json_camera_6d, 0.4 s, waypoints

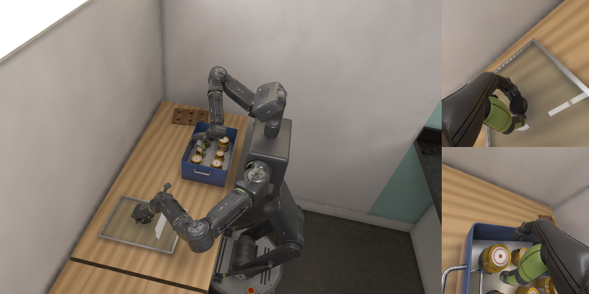R -120 21 1730, -9 72 69, -73 -52 44, 71, tips 15 4 125, 24 90 126, 6 90 126, -10 40 66, -22 40 59. L -350 334 1536, -8 74 67, 98 20 -10, 33, tips 15 -23 124, 24 -71 125, 6 -70 125, -10 -40 63, -21 -39 57. Base. Camera 1348, 9 -73 -68
{"right": {"position": [-0.120, 0.021, 1.730], "rotation": [-0.678, 0.460, -0.574, -0.729, -0.520, 0.445], "gripper": 0.071, "thumb": [0.015, 0.004, 0.125], "index": [0.024, 0.090, 0.126], "middle": [0.006, 0.090, 0.126], "ring": [-0.010, 0.040, 0.066], "little": [-0.022, 0.040, 0.059]}, "left": {"position": [-0.350, 0.334, 1.536], "rotation": [0.203, -0.647, 0.735, 0.976, 0.197, -0.096], "gripper": 0.033, "thumb": [0.015, -0.023, 0.124], "index": [0.024, -0.071, 0.125], "middle": [0.006, -0.070, 0.125], "ring": [-0.010, -0.040, 0.063], "little": [-0.021, -0.039, 0.057]}, "base": [0.000, 0.000, 0.000]}

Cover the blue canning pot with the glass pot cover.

{"right": {"position": [-0.153, -0.028, 1.728], "rotation": [-0.678, 0.462, -0.572, -0.730, -0.519, 0.445], "gripper": 0.070, "thumb": [0.015, 0.004, 0.125], "index": [0.024, 0.090, 0.126], "middle": [0.006, 0.090, 0.126], "ring": [-0.010, 0.040, 0.066], "little": [-0.021, 0.039, 0.060]}, "left": {"position": [-0.350, 0.329, 1.533], "rotation": [0.205, -0.645, 0.736, 0.975, 0.200, -0.097], "gripper": 0.018, "thumb": [0.018, -0.049, 0.116], "index": [0.022, -0.056, 0.121], "middle": [0.006, -0.058, 0.120], "ring": [-0.010, -0.040, 0.060], "little": [-0.021, -0.039, 0.054]}, "base": [0.000, 0.000, 0.000]}
